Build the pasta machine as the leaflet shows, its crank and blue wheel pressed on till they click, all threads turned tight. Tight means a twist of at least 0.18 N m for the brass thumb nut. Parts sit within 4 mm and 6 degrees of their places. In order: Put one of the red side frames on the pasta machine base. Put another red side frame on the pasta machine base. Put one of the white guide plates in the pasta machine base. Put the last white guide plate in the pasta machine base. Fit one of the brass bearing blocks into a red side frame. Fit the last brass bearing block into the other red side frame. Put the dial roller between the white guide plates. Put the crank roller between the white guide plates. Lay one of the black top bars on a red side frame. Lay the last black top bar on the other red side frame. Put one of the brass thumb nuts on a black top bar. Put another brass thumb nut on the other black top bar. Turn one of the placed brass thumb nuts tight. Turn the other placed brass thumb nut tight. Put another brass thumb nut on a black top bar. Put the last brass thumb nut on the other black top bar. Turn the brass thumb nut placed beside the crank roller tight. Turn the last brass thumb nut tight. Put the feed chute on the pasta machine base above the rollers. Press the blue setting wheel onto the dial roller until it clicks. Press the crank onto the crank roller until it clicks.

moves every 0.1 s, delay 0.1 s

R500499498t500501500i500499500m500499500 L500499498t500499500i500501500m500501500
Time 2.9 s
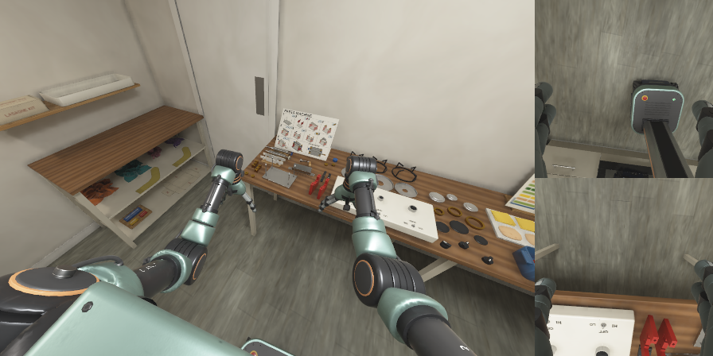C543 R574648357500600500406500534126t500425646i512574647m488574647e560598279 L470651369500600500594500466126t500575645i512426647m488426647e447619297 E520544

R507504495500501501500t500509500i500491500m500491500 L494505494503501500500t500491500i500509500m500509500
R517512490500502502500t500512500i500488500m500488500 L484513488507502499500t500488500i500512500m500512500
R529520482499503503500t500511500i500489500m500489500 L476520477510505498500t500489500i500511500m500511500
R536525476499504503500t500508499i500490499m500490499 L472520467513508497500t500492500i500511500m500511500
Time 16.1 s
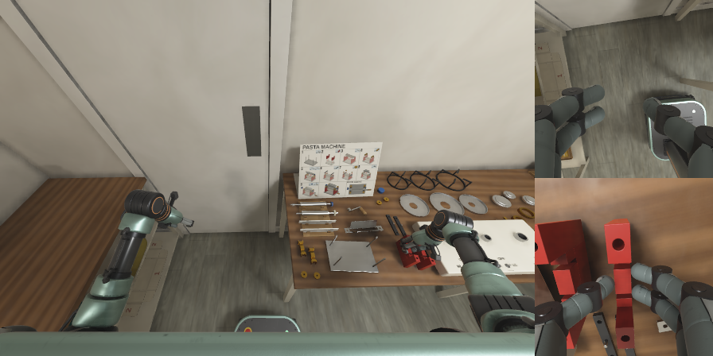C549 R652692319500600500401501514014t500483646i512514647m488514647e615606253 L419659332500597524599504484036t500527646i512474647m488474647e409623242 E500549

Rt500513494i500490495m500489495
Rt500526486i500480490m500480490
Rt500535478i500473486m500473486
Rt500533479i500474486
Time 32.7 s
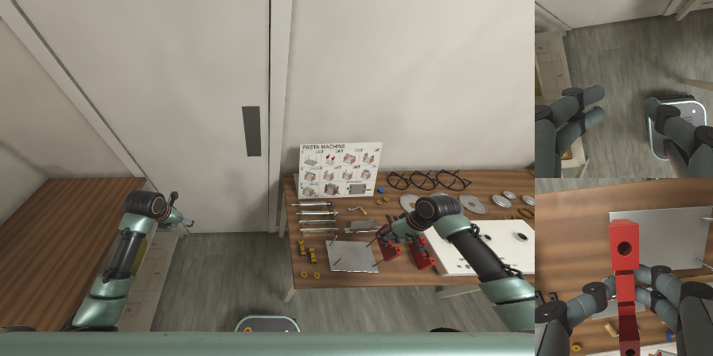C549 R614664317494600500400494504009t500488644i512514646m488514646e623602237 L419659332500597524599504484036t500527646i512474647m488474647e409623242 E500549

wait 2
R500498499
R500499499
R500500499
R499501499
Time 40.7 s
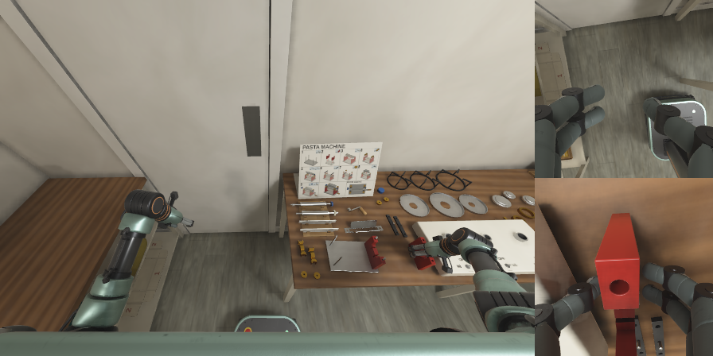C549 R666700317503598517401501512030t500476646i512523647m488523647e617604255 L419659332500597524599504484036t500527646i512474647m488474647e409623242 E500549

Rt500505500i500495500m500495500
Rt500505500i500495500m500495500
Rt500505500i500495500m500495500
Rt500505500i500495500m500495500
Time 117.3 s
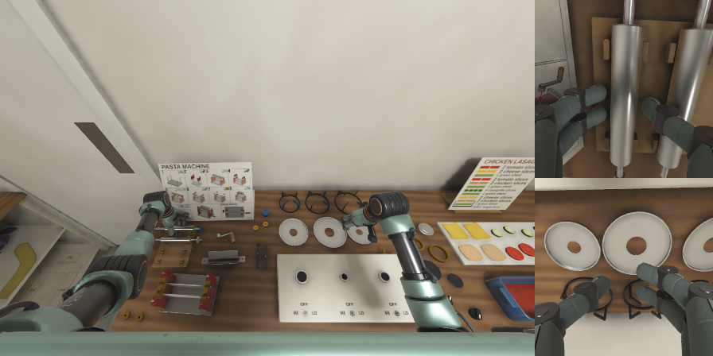C549 R584661332500597523400501497024t500479646i512520647m488520647e593623241 L397701348500600500500500400033t500526645i512476647m488476647e416615275 E500549

Lt500496500i500505500m500505500
Lt500495500
Li500505500m500505500
Lt500495500i500505500m500505500
Lt500495500i500505500m500505500
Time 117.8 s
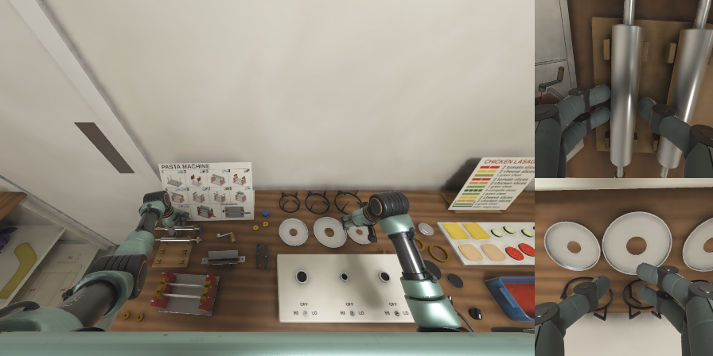C549 R584661332500597523400501497024t500479646i512520647m488520647e593624241 L397701347500600500500500400024t500521645i512480647m488480647e416615275 E500549

L500499499t500499500i500501500m500501500
Lt500486494i500511495m500511495
Lt500472486i500522490m500522490
Lt500464477i500530485m500530485
hold
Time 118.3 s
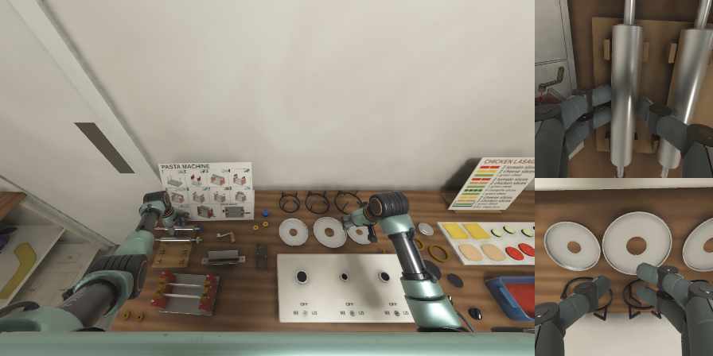C549 R584661332500597523400501497024t500479646i512520647m488520647e593623241 L397702347500600500500500400018t500518645i512483646m488483646e416615275 E500549

Lt500465479
Li500530485m500530485
Lt500466480
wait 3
L500497500
hold
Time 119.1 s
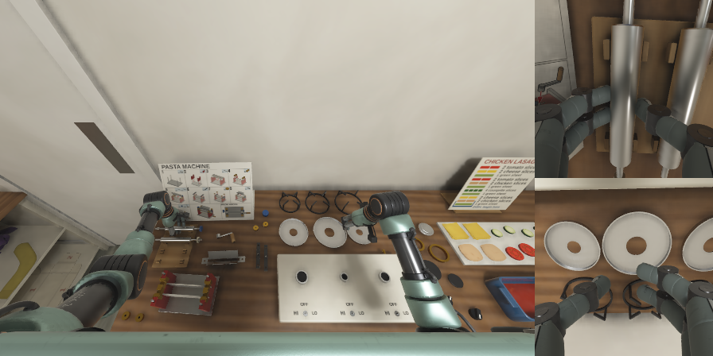C549 R584661332500597523400501497024t500479646i512520647m488520647e593623241 L397702347500600500500500400018t500517644i512482646m488483646e417615275 E500549

hold
hold
L501487499
L501474499
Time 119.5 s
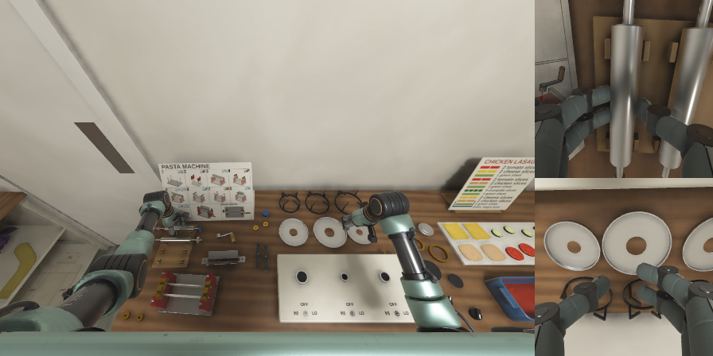C549 R584661331500597523400501497024t500479646i512520647m488520647e594623241 L397701348500600500500500400018t500517644i512482646m488483646e416615275 E500549

L499460500501499500500
L500451498501497499500
L505447489501497499500
L512450478501498499500
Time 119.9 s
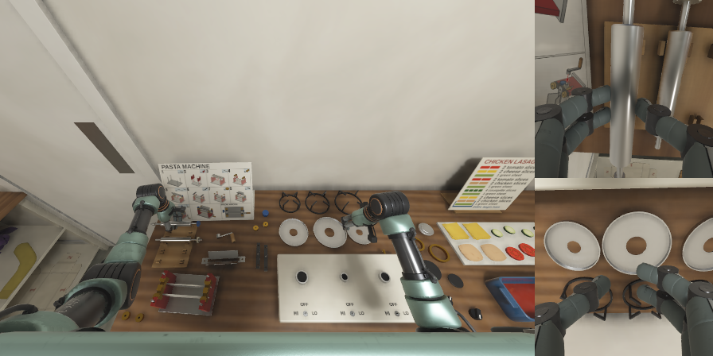C549 R584661331500597523400501497024t500479646i512520647m488520647e594623241 L398682346500600502503502400018t500517644i512482646m488483646e411617267 E500549

L521461465
L527470457500500499500
L532480451499502498500
L533486450499503498500
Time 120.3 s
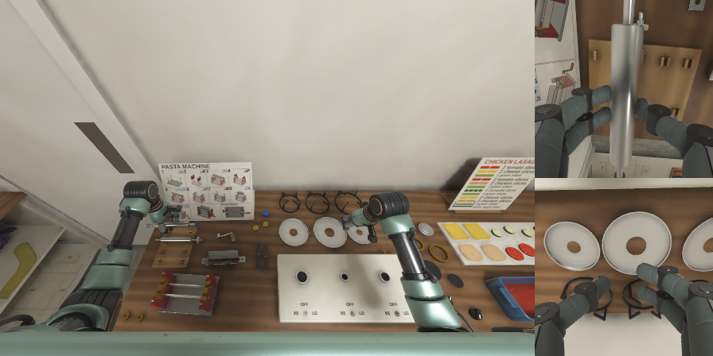C549 R584661332500597523400501497024t500479646i512520647m488520647e594623241 L406670333501600502503502400018t500517644i512482646m488483646e406620250 E500549

L533491450499503499500
L534493449499503498500
L534496449499502498500
L533498449499502498500
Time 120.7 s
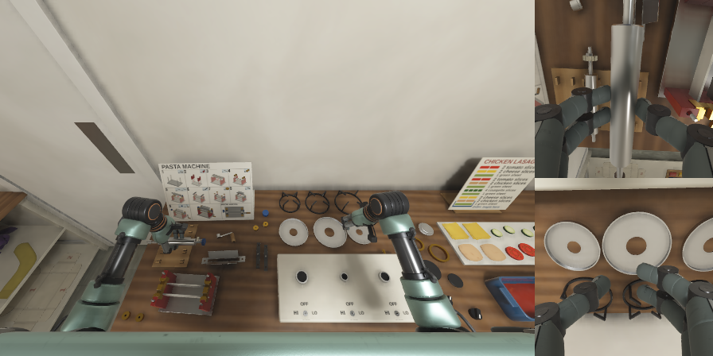C549 R584661332500597523400501497024t500479646i512520647m488520647e593624242 L420667312503600501498501400018t500517644i512482646m488483646e407622232 E500549

L531502449499502498500
L527505454
L521511461500501501500
L515516470500501503500
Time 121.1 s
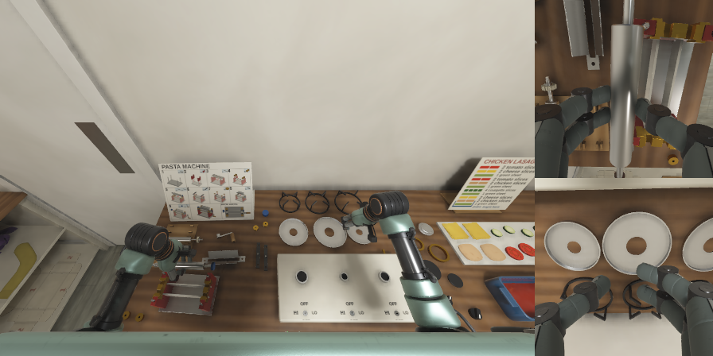C549 R584661332500597523400501497024t500479646i512520647m488520647e593624242 L432669293505600501497501400018t500517644i512482646m488483646e416623213 E500549

L509517480500501503500
L504514489499501503500
L501507495
L500502497
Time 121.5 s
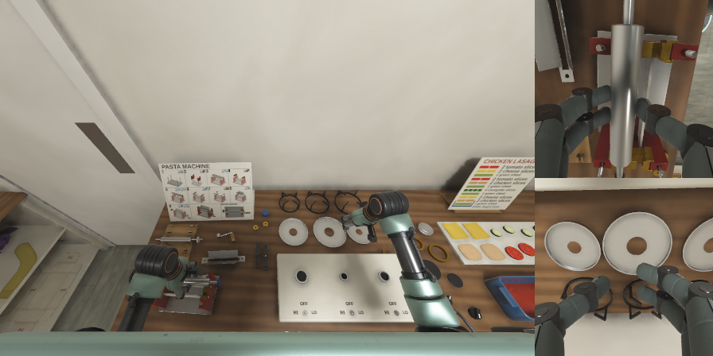C549 R584661332500597523400501497024t500479646i512520647m488520647e593624242 L435676286500600500495500400018t500517644i512482646m488483646e427624207 E500549

hold
hold
hold
hold
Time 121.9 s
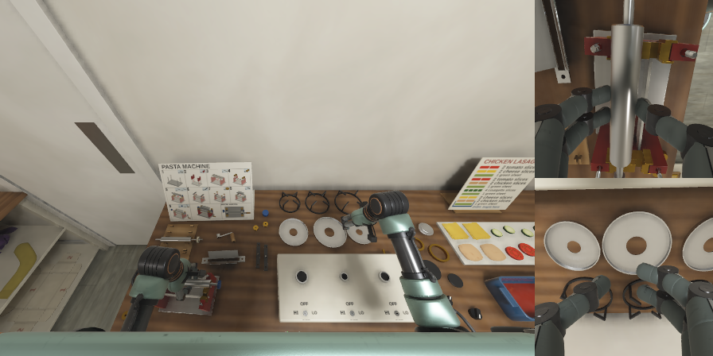C549 R584661332500597523400501497024t500479646i512520647m488520647e593624242 L435676285500600500495500400018t500517644i512482646m488483646e427623206 E500549

hold
L500499500
hold
L500499499501500500500
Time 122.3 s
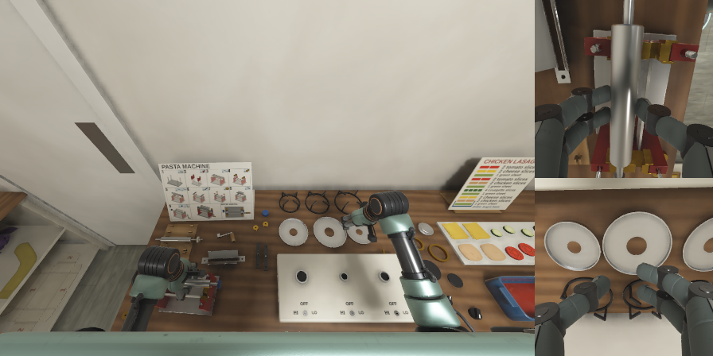C549 R584661332500597523400501497024t500479646i512520647m488520647e593624242 L435676285500600500495500400018t500517644i512482646m488483646e427624207 E500549

hold
hold
L493499499
L485500499
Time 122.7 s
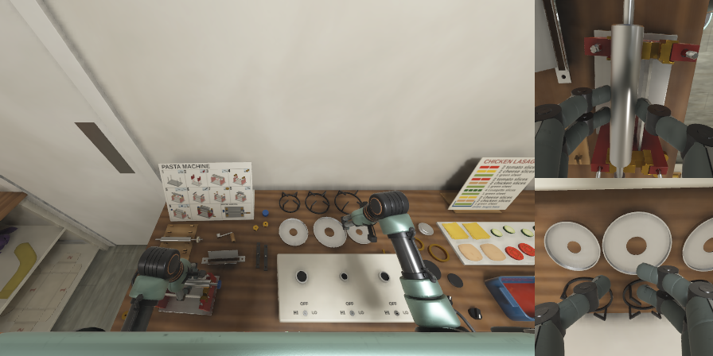C549 R584661332500597523400501497024t500479646i512520647m488520647e593624242 L434676285500600500495500400018t500517644i512482646m488483646e425623206 E500549

L481503499500501500500
L481506499
L487506498
L494505498
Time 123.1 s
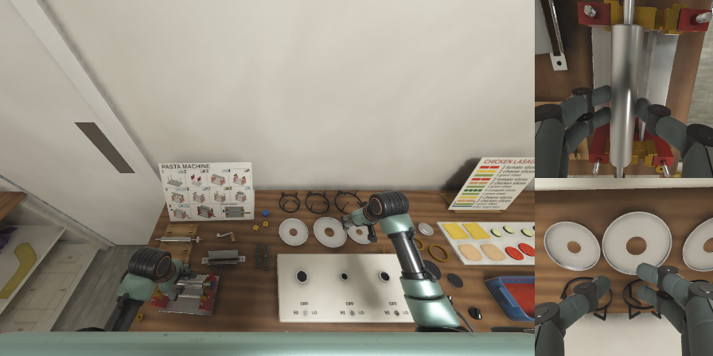C549 R584661332500597523400501497024t500479646i512520647m488520647e594624242 L427679285500600500494500400018t500517644i512482646m488483646e414619207 E500549

hold
Lt500467481i500531485
hold
hold
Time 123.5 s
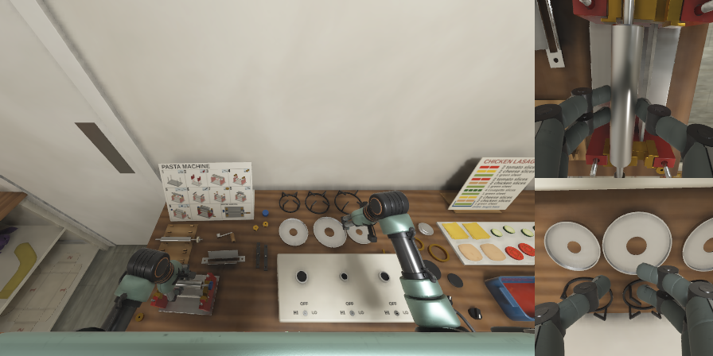C549 R584661332500597523400501497024t500479646i512520647m488520647e593624242 L427680285500600500494500400018t500517644i512483646m488483646e412619207 E500549

L500499500
L500500500
L500501499
L500501499
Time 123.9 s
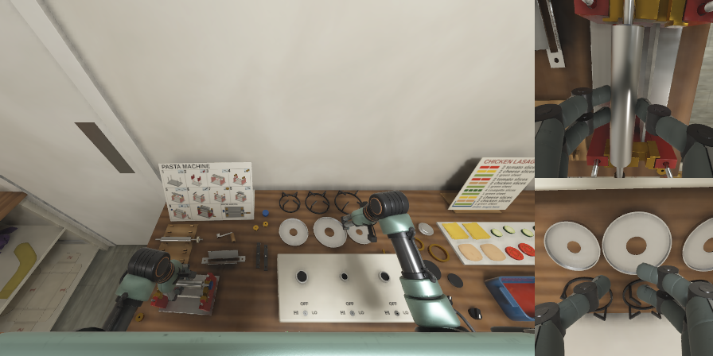C549 R584661332500597523400501497024t500479646i512520647m488520647e593624242 L427681285500600500494500400018t500517644i512483646m488483646e413619207 E500549

L500501499
L500501499
L500502499
L500503499
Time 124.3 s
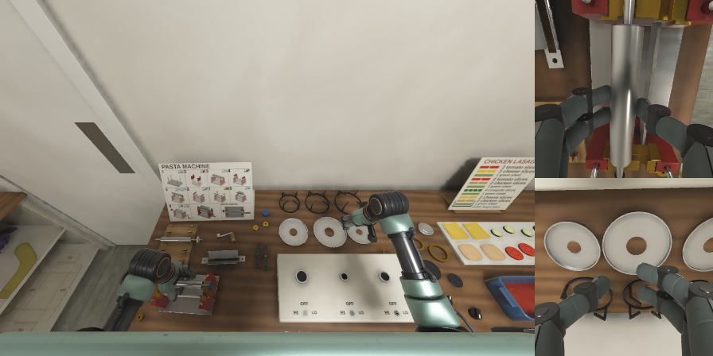C549 R584661332500597523400501497024t500479646i512520647m488520647e593624242 L427682285500600500494500400018t500517644i512483646m488483646e414620207 E500549

L500502499
L500501499
hold
hold
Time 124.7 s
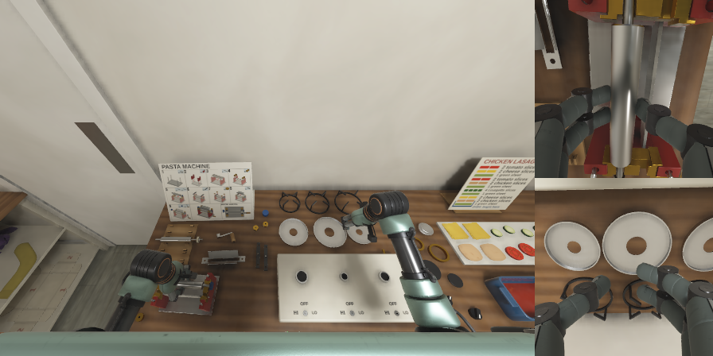C549 R584661332500597523400501497024t500479646i512520647m488520647e593624242 L427683286500600500494500400018t500517644i512482646m488482646e414620207 E500549

L500500499t500474487i500524489m500524489
Lt500491496i500509497m500509497
Lt500501500i500499500m500499500
Lt500502500i500498500m500498500
Lt500502500i500497500m500497500
Lt500502500i500497500m500497500
hold
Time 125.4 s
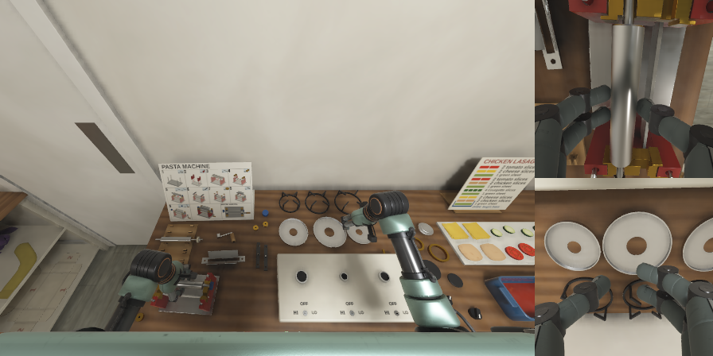C549 R584661332500597523400501497024t500479646i512520647m488520647e593624242 L427683286500600500494500400025t500521644i512479646m488479646e414620207 E500549

Li500498500m500498500
Lt500501500
Lt500502501i500499500m500499500
Lt500502501i500499500m500499500
Lt500502501
hold
L500498499t500502500i500499500m500499500
L500489499
L499478501i500499500m500499500
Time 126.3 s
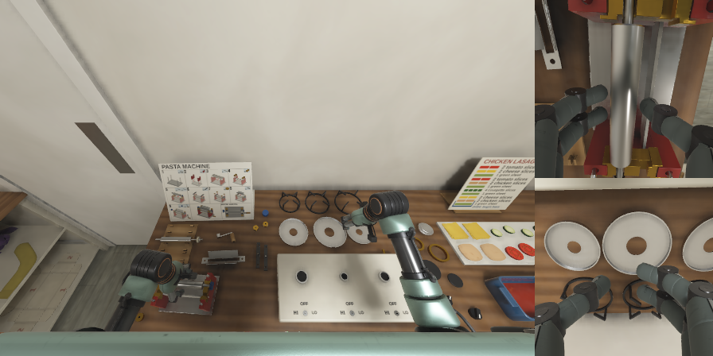C549 R584661332500597523400501497024t500479646i512520647m488520647e593624242 L427683286500600500494500400031t500525645i512476647m488477647e414620207 E500549

L492474511
L484477524500499501500
L476491537500498501500
L470505547500497501500
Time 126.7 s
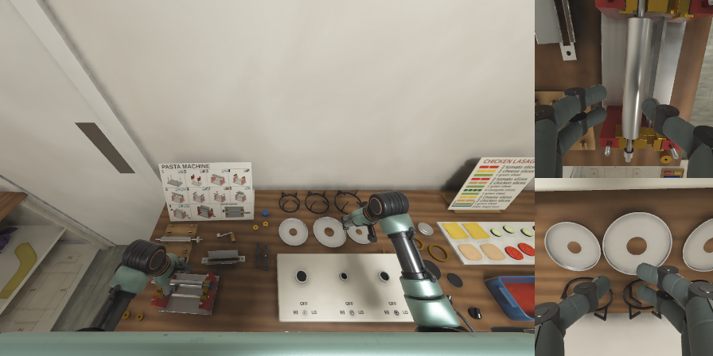C548 R584661332500597523400501497024t500479646i512520647m488520647e593624242 L422673293499600501495500400033t500526645i512476647m488476647e405619217 E500549

L467514551501497501500
L468516549501498501500
L468517548500498501500
L471517546500498500500
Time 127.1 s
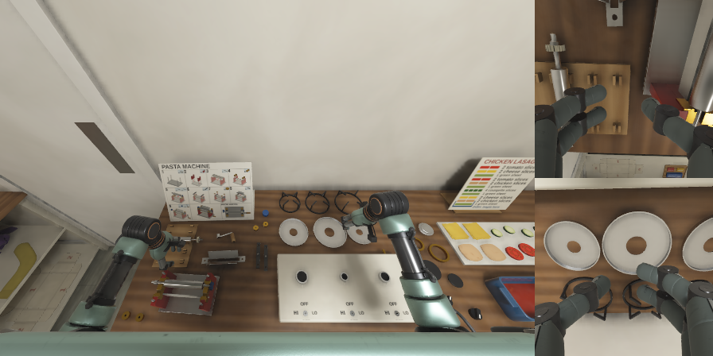C549 R584661332500597523400501497024t500479646i512520647m488520647e593624242 L409680313498600500499500400033t500526645i512476647m488476647e405621236 E500549

L474518544
L479517538501499499500
L486516527
L491514517500500499500
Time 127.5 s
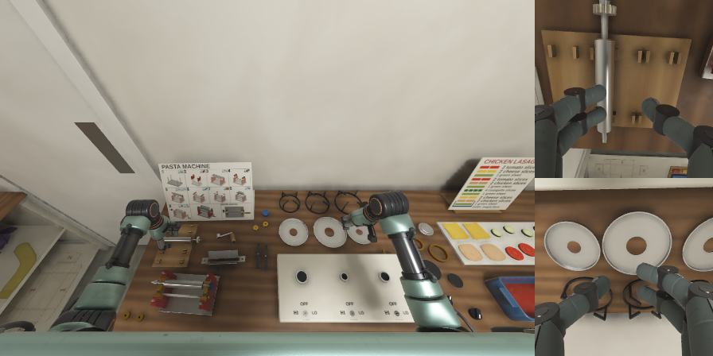C549 R584661332500597523400501497024t500479646i512520647m488520647e593624241 L398687331500600500501500400033t500526645i512476647m488476647e408620253 E500549

L497509507
hold
hold
hold
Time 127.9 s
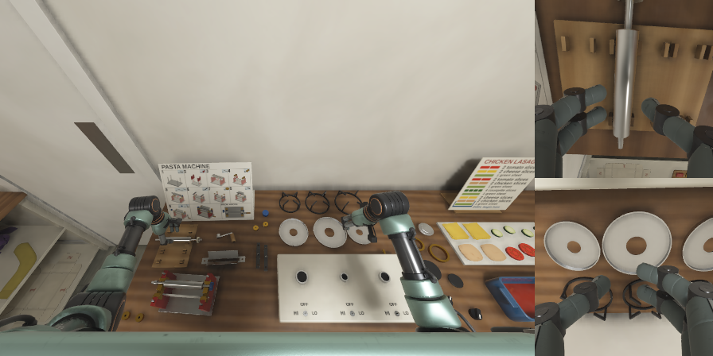C549 R584661332500597523400501497024t500479646i512520647m488520647e593624241 L397691334501600499501499400033t500526645i512476647m488476647e409620256 E500549

L499506499501501501500
L498514499
L499520499
L500520499
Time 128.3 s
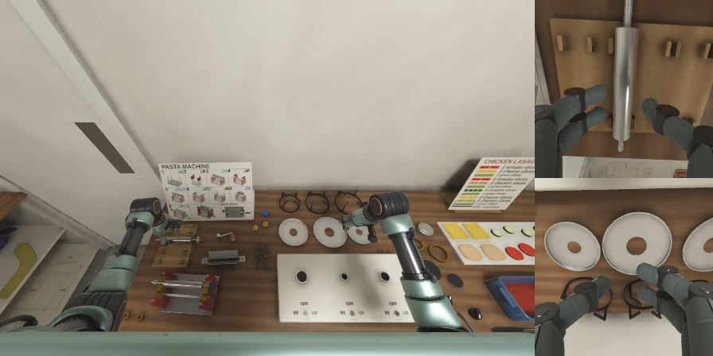C549 R584661332500597523400501497024t500479646i512520647m488520647e593624242 L397695334500600500500500400033t500526645i512476647m488476647e410620257 E500549

L501517499
L500511499
L500504499
hold
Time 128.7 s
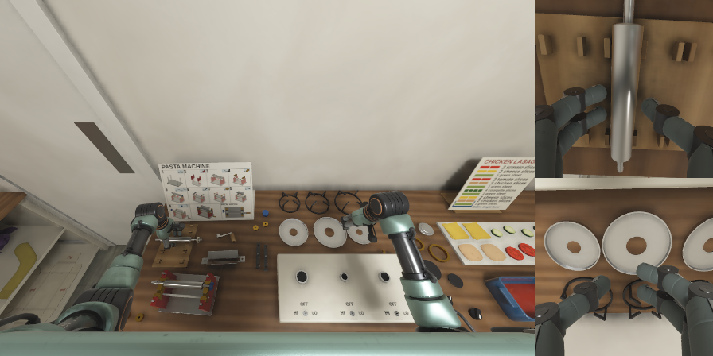C549 R584661332500597523400501497024t500479646i512520647m488520647e593624241 L397701334500600500500500400033t500526645i512476647m488476647e412621259 E500549

hold
hold
Lt500495500i500505500m500505500
hold
Li500505500m500505500
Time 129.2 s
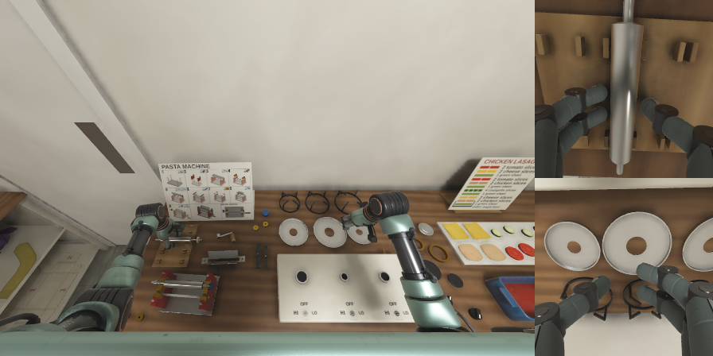C549 R584661332500597523400501497024t500479646i512520647m488520647e593624241 L397701334500600500500500400026t500522645i512479647m488479647e412621259 E500549

Lt500495500i500505500m500505500
Lt500495500i500505500m500505500
Lt500500501i500501500m500501500
Lt500486495i500511496m500511496
Lt500472485i500522490m500522490
